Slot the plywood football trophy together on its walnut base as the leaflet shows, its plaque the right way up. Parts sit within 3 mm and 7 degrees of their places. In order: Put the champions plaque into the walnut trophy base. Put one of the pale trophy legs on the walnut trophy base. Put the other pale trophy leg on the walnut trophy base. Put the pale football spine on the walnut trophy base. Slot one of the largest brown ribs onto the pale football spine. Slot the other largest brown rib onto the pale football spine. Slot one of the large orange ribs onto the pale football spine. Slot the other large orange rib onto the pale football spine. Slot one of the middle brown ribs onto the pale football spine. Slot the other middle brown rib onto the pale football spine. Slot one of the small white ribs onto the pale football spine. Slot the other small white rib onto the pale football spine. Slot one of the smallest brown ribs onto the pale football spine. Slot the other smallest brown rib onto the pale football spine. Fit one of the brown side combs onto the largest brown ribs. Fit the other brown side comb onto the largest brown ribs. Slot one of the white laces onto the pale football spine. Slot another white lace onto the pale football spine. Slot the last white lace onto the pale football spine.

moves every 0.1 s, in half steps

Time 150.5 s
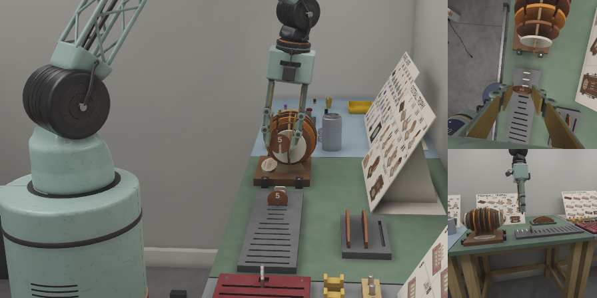C518 R534634701486599500598514486053e494453661

R517464600
R517466600
R516466597
R516464597
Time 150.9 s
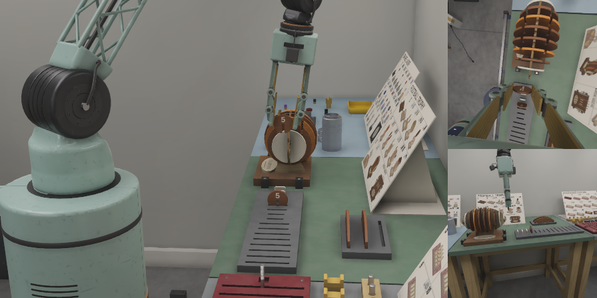C518 R538626723486599500598514486053e491455669

R517462600
R517464600
R517466600
R517466600
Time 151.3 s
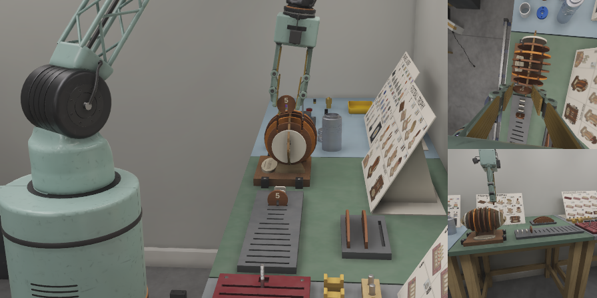C518 R542618744486599500598514486053e490460677

R518466598
R517466600
R517470600
R519476602
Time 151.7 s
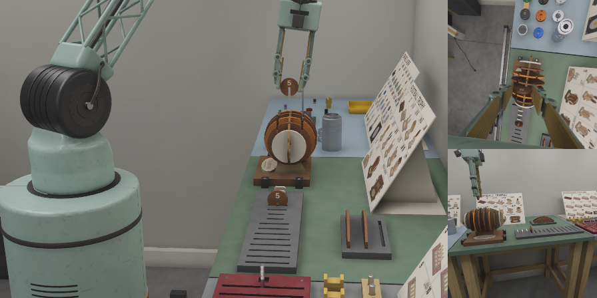C518 R546610765486599500598514486053e491467687

R518494598
R516516591
R511550575
R510574556
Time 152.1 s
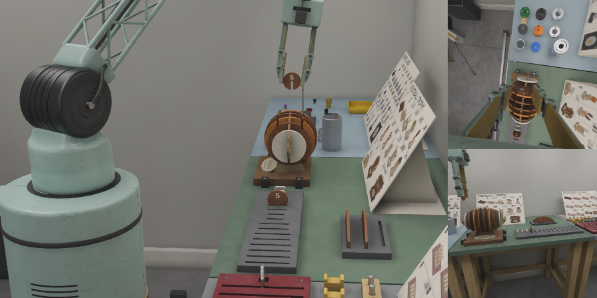C518 R549612784485599500598515486053e495481700

R505584534
R502578517
R500558506
R499538502
